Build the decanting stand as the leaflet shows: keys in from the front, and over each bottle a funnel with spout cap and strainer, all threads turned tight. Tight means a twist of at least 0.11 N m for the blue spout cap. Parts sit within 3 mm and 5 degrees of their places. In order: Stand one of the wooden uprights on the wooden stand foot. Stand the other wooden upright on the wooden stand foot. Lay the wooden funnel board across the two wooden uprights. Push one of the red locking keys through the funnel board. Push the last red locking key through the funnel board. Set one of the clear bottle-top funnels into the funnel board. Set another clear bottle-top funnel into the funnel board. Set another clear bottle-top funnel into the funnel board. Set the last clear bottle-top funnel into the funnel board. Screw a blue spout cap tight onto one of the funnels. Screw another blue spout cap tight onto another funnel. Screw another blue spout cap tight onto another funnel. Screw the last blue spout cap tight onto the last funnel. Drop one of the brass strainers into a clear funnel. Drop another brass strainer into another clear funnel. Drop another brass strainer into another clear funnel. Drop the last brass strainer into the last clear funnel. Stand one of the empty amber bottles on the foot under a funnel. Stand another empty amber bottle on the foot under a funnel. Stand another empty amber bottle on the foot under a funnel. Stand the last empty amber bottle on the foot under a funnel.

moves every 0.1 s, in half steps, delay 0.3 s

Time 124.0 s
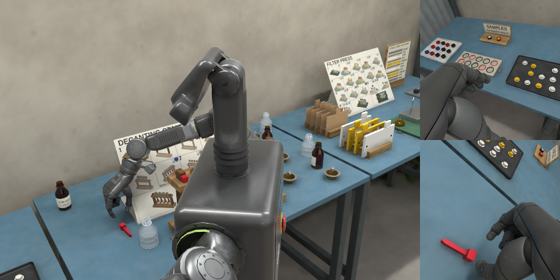C527 R416708536500600500421500439019t515523624i515571625m507543574r490540566l479539560e507637557 L386639387509591542598500480096t515509624i521397625m504397626r487396622l473400605e450607297

R498544500
R500534498
R502518498
hold
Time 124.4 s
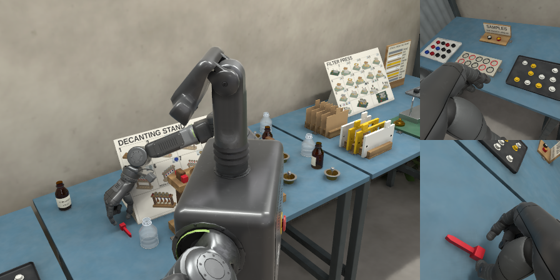C527 R416716536500600500421500439019t515523624i515571625m507543574r490540566l479539560e505640556 L386639387509591542598500480096t515509624i521397625m504397626r487396622l473400605e450607297

hold
R500496500
hold
hold
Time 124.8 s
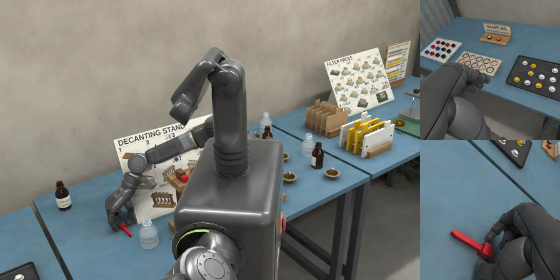C527 R416721536500600500421500439019t515523624i515571625m507543574r490540566l479539560e504643555 L386639387509591542598500480096t515509624i521397625m504397626r487396622l473400605e450607297

hold
R498498500
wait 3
Rt501504501i500496500
hold
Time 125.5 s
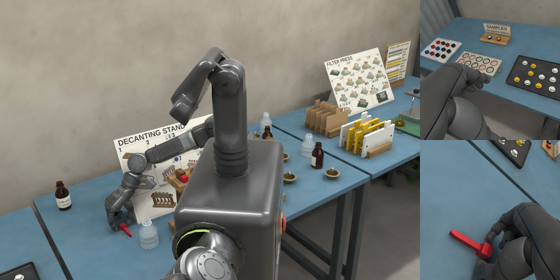C527 R416721536500600500421500439019t515523624i515571625m507543574r490540566l479539560e504643555 L386639387509591542598500480096t515509624i521397625m504397626r487396622l473400605e450607297

Rt500504500i500496500
Rt500505500i500495500
Rt500505500
Rt500504500i500495500
Rt500504500i500495500
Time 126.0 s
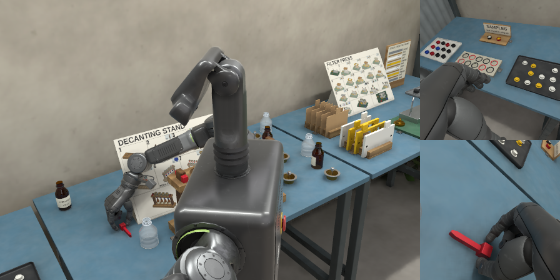C527 R416721536500600500421500439013t515527624i515567625m507543574r490540566l479539560e504643555 L386639387509591542598500480096t515509624i521397625m504397626r487396622l473400605e450607297

Rt499505500i500495500
Rt500501500i500499500
Rt500506498i501494498r500500499l500500499
Rt501512496i502488496m500500497r500500497l501500497
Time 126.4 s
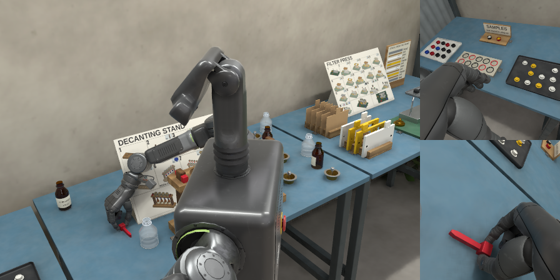C527 R416721536500600500421500439006t515531625i515562626m507543574r490540566l479539560e504643555 L386639387509591542598500480096t515509624i521397625m504397626r487396622l473400605e450607297

Rt502516494i503484494
R502484500m500500497r500500497l501501497
R502460500i502484494m500500497r500500497l501501497e506476507
R500432500m500500497r500500497
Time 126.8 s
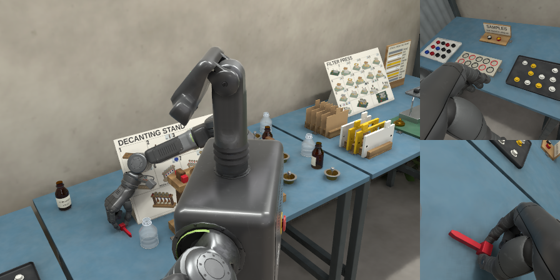C527 R416721536500600500421500439004t515533624i515561625m507543572r490540564l479539558e504643555 L386639387509591542598500480096t515509624i521397625m504397626r487396622l473400605e450607297

R500410498m500500497r500500497l500500498
R500396498i503485495m500500497r500500497l500500498
R500388500
R502388500m500500497r500501498l500501498
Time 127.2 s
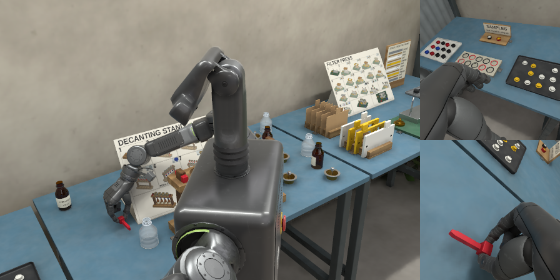C527 R416712536500600500421500439004t515533624i516560625m507543569r490540561l479540554e505638556 L386639387509591542598500480096t515509624i521397625m504397626r487396622l473400605e450607297

R502386500
R500388500
R500388498m500501498r499501499l500501499
R500388498
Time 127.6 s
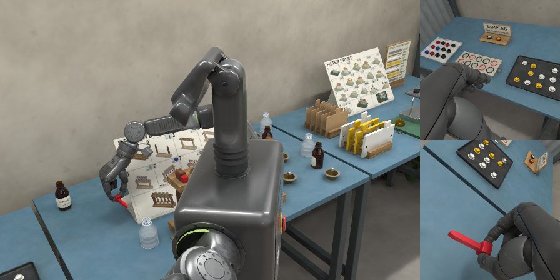C527 R416689536500600500420500439004t515533624i517561625m507543565r490540558l479540552e509632558 L386639387509591542598500480096t515509624i521397625m504397626r487396622l473400605e450607297

R500388500
R500390500t502515496m500501499r500501499
R500398498e480480500
R500410498
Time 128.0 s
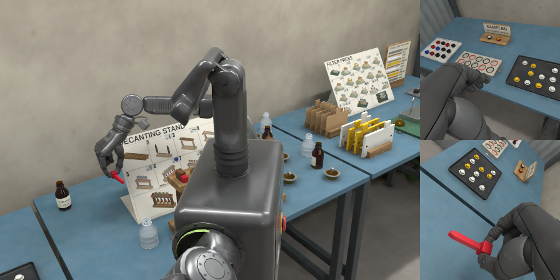C527 R416666536500600500421500439004t515533624i517561625m507544563r490541557l478541551e510627558 L386639387509591542598500480096t515509624i521397625m504397626r487396622l473400605e450607297

R500430498
R500458500
R500480500
R500494500
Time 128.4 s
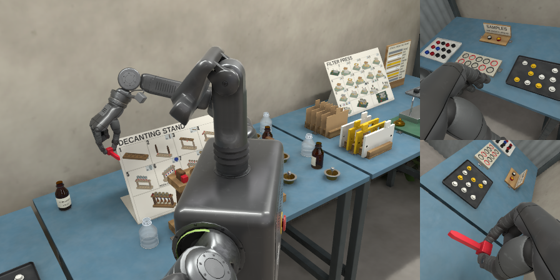C527 R416647536500600500421500439005t516533624i517561625m507545562r490542556l478541551e506624558 L386639387509591542598500480096t515509624i521397625m504397626r487396622l473400605e450606297

hold
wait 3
R502502498
hold
hold
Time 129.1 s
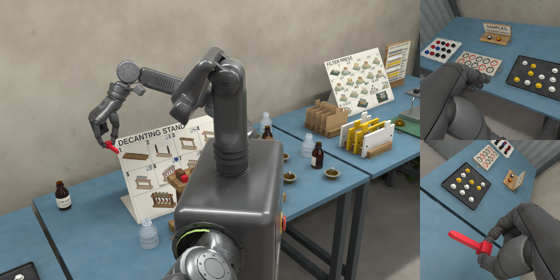C527 R416643536500600500421500439005t516533624i517561625m507545562r490542556l478541551e504623558 L386639387509591542598500480096t515509624i521397625m504397626r487396622l473400605e450606297

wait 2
B498501494
B495504484
Rt503515495r500501499 B491508471
B488511459
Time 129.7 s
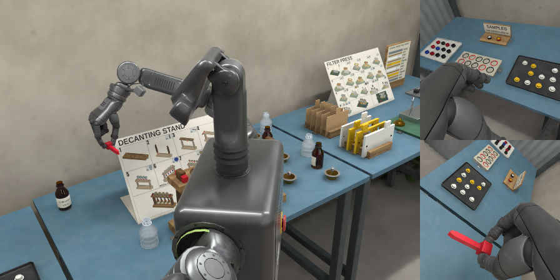C527 R416643536500600500421500439005t516533624i517561625m507545562r490542556l478541551e505623558 L386639387509591542598500480096t515509624i521397625m504397626r487396622l473400605e450606297

B485514448
B483516441
B480518432
B479520426
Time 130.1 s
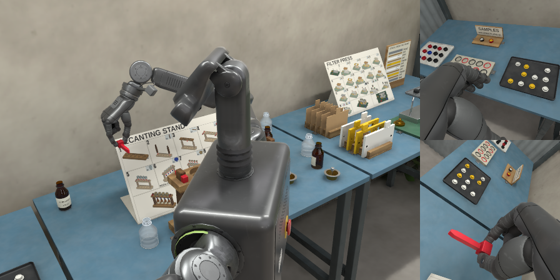C527 R427643539500600500416500445005t516533624i517561625m507545562r490543556l478541551e517623554 L386639393512591541596499473096t515509624i521397625m504397626r487396622l473400605e444606298

B478522421
B477522420
B476522417
B477522419
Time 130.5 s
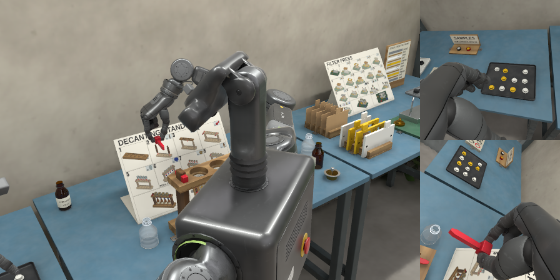C527 R457643543500600500407500462005t517533624i517561625m507545562r490543556l478541551e548623540 L389639407519591538589500455096t515509624i521397625m504397626r487396622l473400605e427606303

B479521423
B480520429
B481518435
B484515444
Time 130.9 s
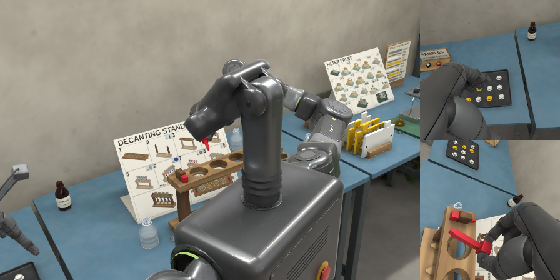C527 R494643539500600500401500485005t517533624i517561625m507545562r490543556l478541551e582623516 L397639423528591532577500436096t515509624i521397625m504397626r487396622l473400605e409606313

B487512453
B490509465
B492506476
B496503487
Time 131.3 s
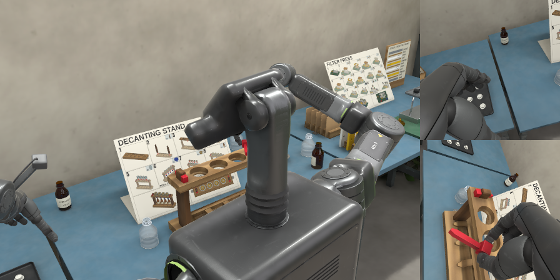C527 R522643529500600500400500504005t517533624i517561625m507545562r490543556l478541551e605623490 L404639434533591526563500422096t515509624i521397625m504397626r487396622l473400605e396606324

hold
hold
hold
hold
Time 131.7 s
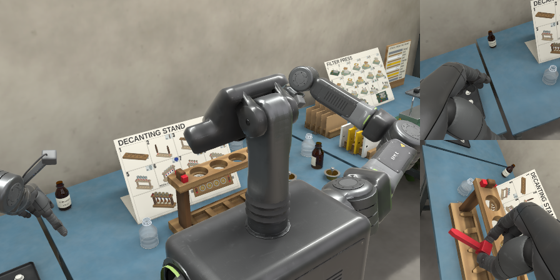C527 R533643524500600500401500512005t517533624i517561625m507545562r490543556l478541551e612623479 L408639438535591524557500418096t515509624i521397625m504397626r487396622l473400605e391606330

hold
R505502503500516500500
R511506512500532500500
R515510517500540500500
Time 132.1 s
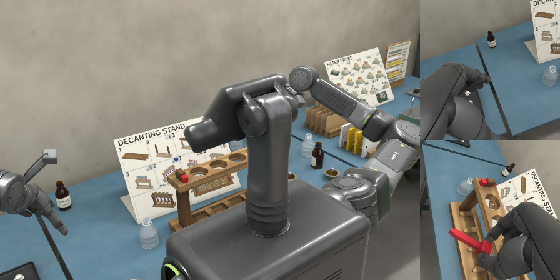C527 R533643525500600500401500512005t517533624i517561625m507545562r490543556l478541551e612623479 L408639439535591524557500418096t515509624i521397625m504397626r487396622l473400605e391606330

R515510517500540500500
R513510516500538500500
R513510516500540500500
R513510516502540501500
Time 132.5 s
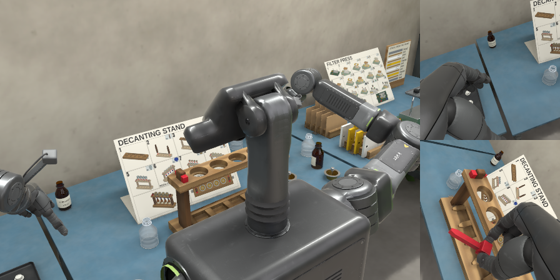C527 R535644527500600500404500529005t517533624i517561625m507545562r490543556l478541551e615623477 L408639439535591524557500418096t515509624i521397625m504397626r487396622l473400605e391606330

R515510517502540501500
R513508516500538500500
R512510518500540500500
R512510518501540498500
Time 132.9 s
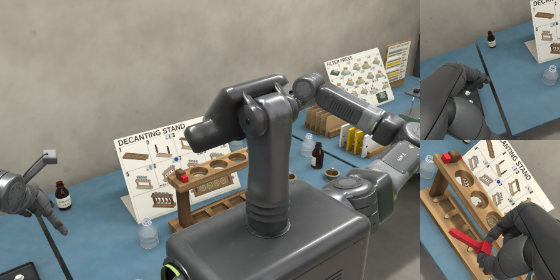C527 R538647531500600500417500555005t517533624i517561625m507545562r490543556l478541551e618622474 L408639439535591524557500418096t515509624i521397625m504397626r487396622l473400605e391606330

R513510516501540498500
R513508516500538500500
R513510516500538500500
R512510518500540500500
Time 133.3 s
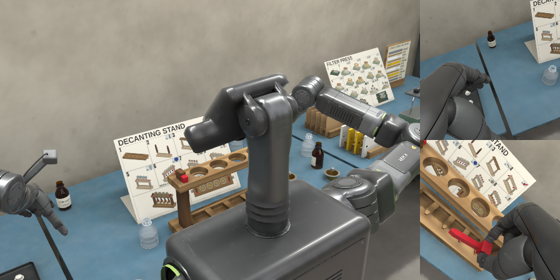C527 R541649535500600500435500576005t517533624i517561625m507545562r490543556l478541551e619622473 L408639439535591524557500418096t515509624i521397625m504397626r487396622l473400605e391606330

R512510518500540500500
R512508518500540500500
R513508516501540498500
R513510516501540498500
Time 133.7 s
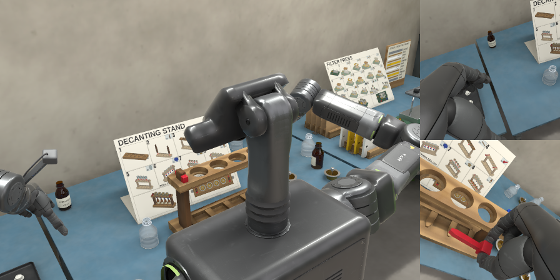C527 R544652538500600500459500591005t517533624i517561625m507545562r490543556l478541551e618623474 L408639439535591524557500418096t515509624i521397625m504397626r487396622l473400605e391606330

R513510516500538500500
R515510517500538500500
R513510516500540500500e483500515
R513510516500540500500
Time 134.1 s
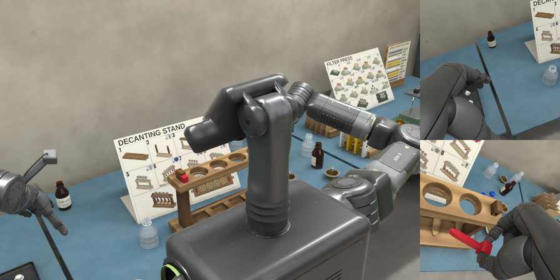C527 R546654542500600501486499599005t517533624i517561625m507545562r490543556l478541551e615624476 L408639439535591524557500418096t515509624i521397625m504397626r487396622l473400605e391606330

R513508516500540500500
R513510516501538498500
R513510516501540498500
R512510518500540500500
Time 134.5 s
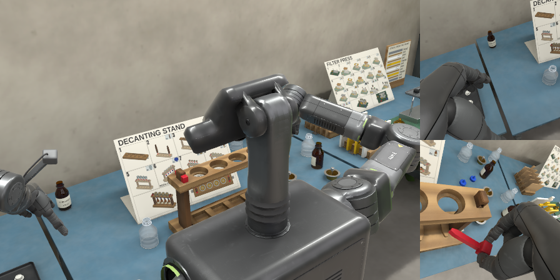C527 R549656546499600500514500599005t517533624i517561625m507545562r490543556l478541551e612625479 L408639439535591524557500418096t515509624i521397625m504397626r487396622l473400605e391607330

R512510518500540500500
R515510517500538500500
R514508514500538500500
R514508514500540500500
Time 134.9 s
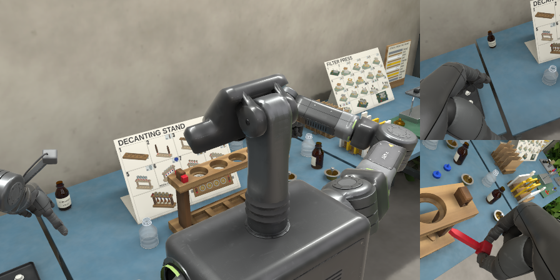C527 R552659549500600501541500591005t517533624i517561625m507545562r490543556l478541551e607626483 L408639439535591524557500418096t515509624i521397625m504397626r487396622l473400605e391607330

R513508516500540500500
R512510518501538498500
R511512519501536498500
R503518521498526499500
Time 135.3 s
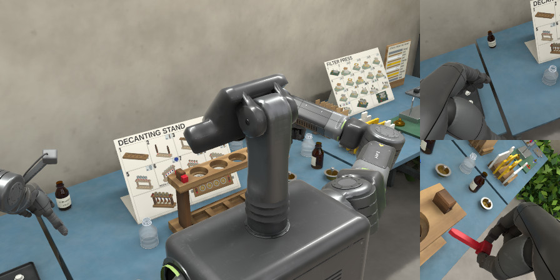C527 R555661553499600501565500576005t517533624i517561625m507545562r490543556l478541551e601628486 L408639439535591524557500418096t515509624i521397625m504397626r487396622l473400605e391607330

R493522524500516500500
R492516516
hold
R501498498
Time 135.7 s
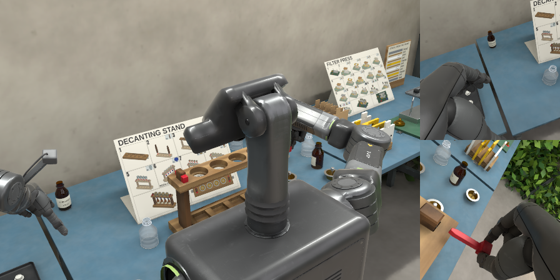C527 R557664557500600500582500558005t517533624i517561625m507545562r490543556l478541551e594630489 L408639439535591524557500418096t515509624i521397625m504397626r487396622l473400605e391607330

R501498498500500500500
R501498498
hold
hold
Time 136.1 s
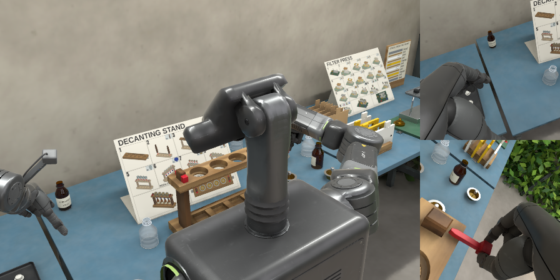C527 R556666560500600501583499555005t517533624i517561625m507545562r490543556l478541551e591630490 L408639439535591524557500418096t515509624i521397625m504397626r487396622l473400605e391607330

hold
R501496498
hold
hold
R499496497
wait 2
R498498499497500498500
R493500503493502493500
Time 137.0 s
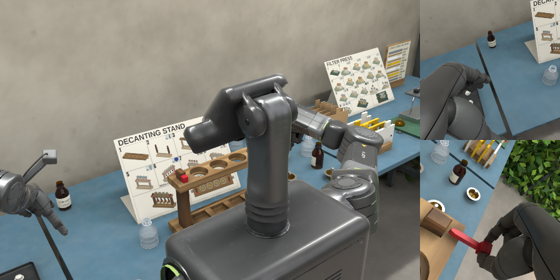C527 R556666559500600500583500555005t517533624i517561625m507545562r490543556l478541551e591630490 L408639439535591524557500418096t515509624i521397625m504397626r487396622l473400605e391607330

R489500505492502490500
R488500507
R493498507
R494498508e487494506
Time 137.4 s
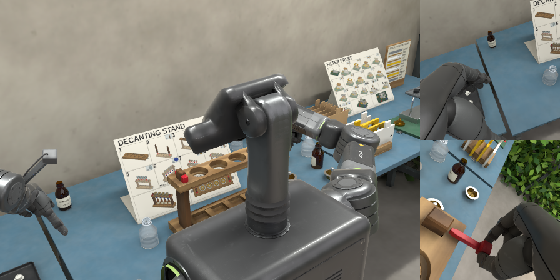C527 R555666560503600497584499554005t517533624i517561625m507545562r490543556l478541551e589630491 L408639439535591524557500418096t515509624i521397625m504397626r487396622l473400605e391607330

R496498507e491492503
R494498508503500502500
R494498508505500503500
R496498507505500503500t501514495i502484494
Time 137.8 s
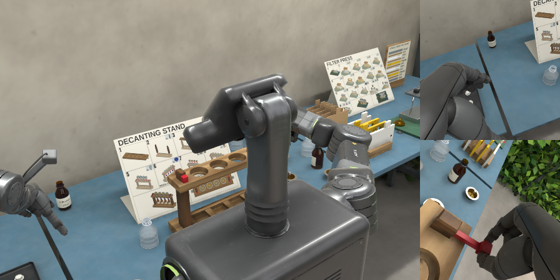C527 R553667562505600496584498554005t517533624i517561625m507545562r490543556l478541551e584630493 L408639439535591524557500418096t515509624i521397625m504397626r487396622l473400605e391607330

R496498507505500503500
R494498508
R493498507503500502500
R493496507
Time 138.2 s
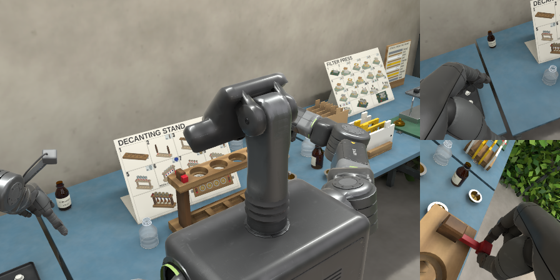C527 R552667564503600499584498554005t517533624i517561625m507545562r490543556l478541551e583629493 L408639439535591524557500418096t515509624i521397625m504397626r487396622l473400605e391606330

R494496508
R494496508
R494498508
R493498507
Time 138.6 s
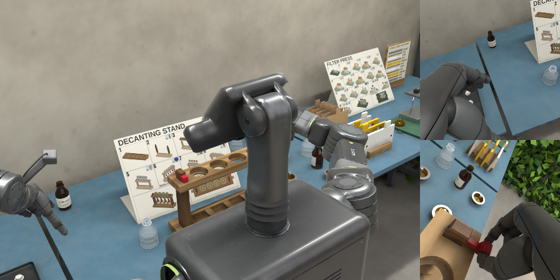C527 R551667566502600501584498554005t517533624i517560625m507545562r490543556l478541551e582629493 L408639439535591524557500418096t515509624i521397625m504397626r487396622l473400605e391606330

R493498507
R496496507
R496496507
R494496508
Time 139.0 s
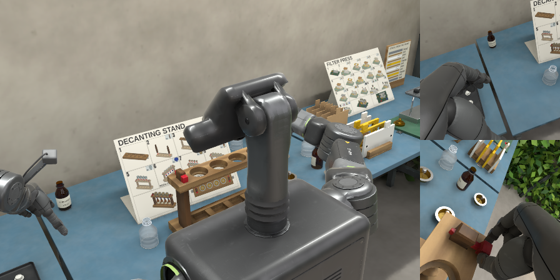C527 R549667568502600500584498554005t517533624i517560625m507545562r490543556l478541551e579629494 L408639439535591524557500418096t515509624i521397625m504397626r487396622l473400605e391606330

R494498508
R496498507
hold
hold
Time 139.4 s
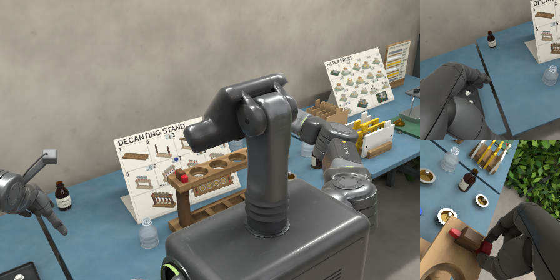C527 R548667570502600500584498554005t517533624i517560625m507545562r490543556l478541551e576629495 L408639439535591524557500418096t515509624i521397625m504397626r487396622l473400605e391606330

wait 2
Lt500501500i501499500m501499500r500507501l499499500
Lt500502500i502498500m501498500r500533495l501518505
Lt500502499i502498499m502497499r502560470l505549496
Li502498499r502553452l507560470
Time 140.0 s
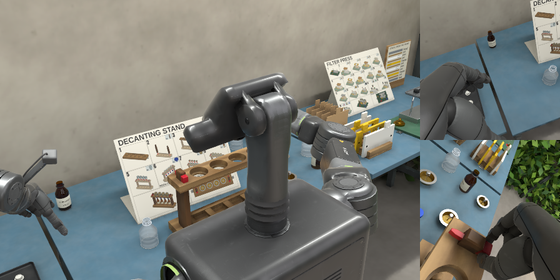C527 R547667571502600501584498554005t517533624i517560625m507545562r490543556l478541551e575629495 L408639439535591524557500418096t515509624i521397625m504397626r487396622l473400605e391606330

Lr502527455l504539452
Lm501499500r501506476l501511462
Ll500499485
Lr501500498l501500498
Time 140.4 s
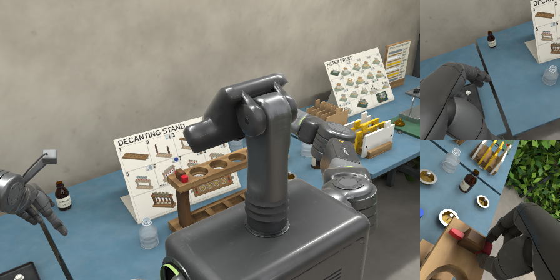C527 R547667571502600501584498554005t517533624i517560625m507545562r490543556l478541551e575629495 L408639439535591524557500418096t516511623i523395624m506394625r489455594l477449600e391606330

Lr500499495l501500497
Rt500514496
Rt500507498i500493498 Lr500500498l500500498
Rt500499500i500501500 Lr500500499l500500499
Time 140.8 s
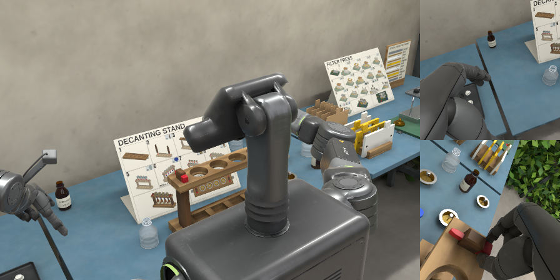C527 R547667571502600501584498554005t517533624i517560625m507545562r490543556l478541551e575629495 L408639439535591524557500418096t515512623i524394624m506393625r490461570l479461563e391606330

hold
Rt500499500i500501500
Rt500498500i500502500
Rt500497500i500503500
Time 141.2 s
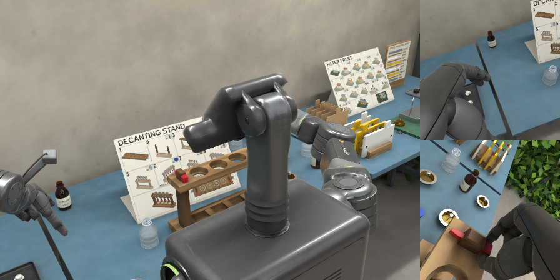C527 R547667571502600501584498554007t516532624i516562625m507545562r490543556l478541551e575629495 L408639439535591524557500418096t515512623i524394624m506393625r490460566l479461560e391606330

Rt500494500i500506500m500499505r500499502l501498502
Rt499495500i499505500m500499506r500498506l500498505
Rm499500506r500499504l500499504
Rm499500506r500499507l500499503
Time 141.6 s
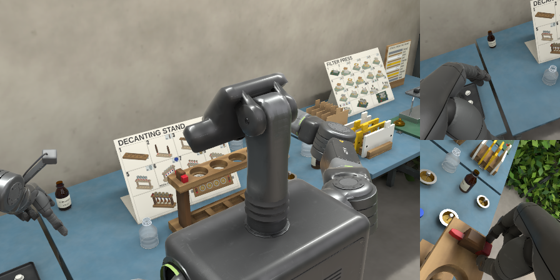C527 R547667571502600501584498554011t516529624i516565625m507545562r490543556l478541551e575629495 L408639439535591524557500418096t515512623i524394624m506393625r490460566l479461559e391606330

R501482498m500499505l500500502
R500456500501498498500m500499504r500499505
R494438508506492494500m500500502l501500502
R487436520511480488500m500500502
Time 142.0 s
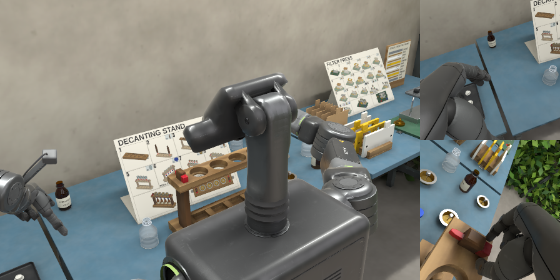C527 R547667571502600501584498554017t516525624i515569626m506544571r490541563l478539556e575629495 L408639439535591524557500418096t515512623i524394624m506393625r490460566l479461559e391606330

R482446531515472481500l500500502
R479454534518470481500l500500502
R478460536518470481500
R481462535518470481500
